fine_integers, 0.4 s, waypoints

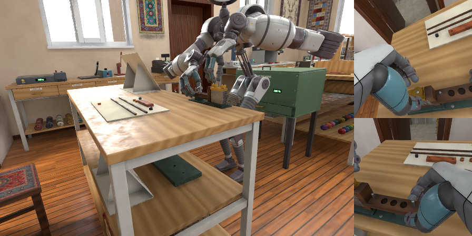R 594 372 863, -7 57 -82, 99 11 -1, 26, tips 22 35 153, 30 80 154, 6 81 154. L 575 519 945, 1 -3 -100, -93 -38 0, 32, tips 22 -32 153, 33 -84 155, 9 -85 155. Camera 1108 1272 1034, -39 -88 -29, -91 42 -4
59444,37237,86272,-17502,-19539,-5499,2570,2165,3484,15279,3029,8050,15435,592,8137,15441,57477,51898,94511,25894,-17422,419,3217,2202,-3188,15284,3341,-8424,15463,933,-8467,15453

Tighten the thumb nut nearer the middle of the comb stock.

59455,37188,86367,-17479,-19566,-5493,1082,2485,6712,14167,2904,5889,14733,627,7022,15040,57492,52020,92610,25903,-17446,420,3221,2271,-3115,15281,3338,-8502,15462,882,-8440,15373
